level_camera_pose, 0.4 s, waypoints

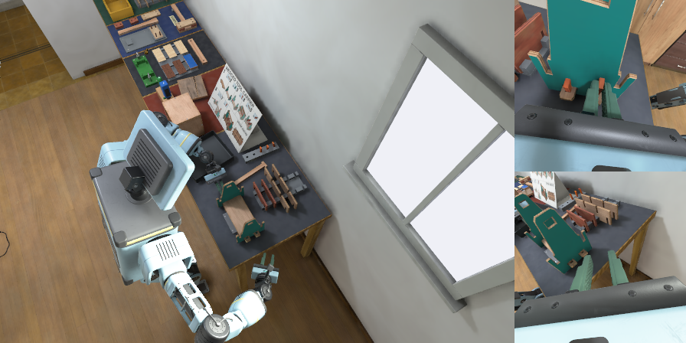R 48 1599 442, 18 47 87, 98 -1 -20, 27. L -183 1709 817, 41 51 -75, -88 0 -48, 8. Base. Camera 1791, 0 87 48, 100 0 0
R512900360518547587598499480027 L454927454541551425412500452008 B500500500

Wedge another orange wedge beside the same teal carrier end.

L455927454541551424412500452000
